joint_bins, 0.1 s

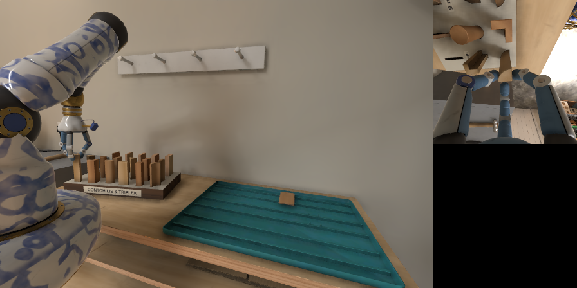R joints 1 47 62 99 -45 62 -84, 414 319 137, -1 3 -100, -94 35 2, 19, tips 0 -20 147, 18 10 147, -11 6 144. Torso joints 590. Base. Camera -142 -452 314, 93 34 -15, 35 -94 3

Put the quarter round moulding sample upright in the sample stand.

128 129 127 129 127 127 129 8 128 128 128 128 128 128 128 128 128 128 128 128 128
